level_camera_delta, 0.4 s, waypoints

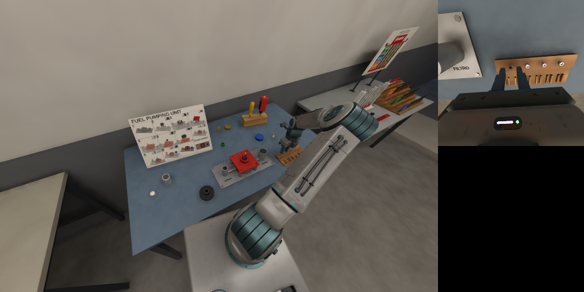R 407 706 581, 0 100 0, 89 0 45, 24. Base. Camera 759, 0 75 66, 100 0 0

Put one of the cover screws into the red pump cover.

R499521501 B500500500
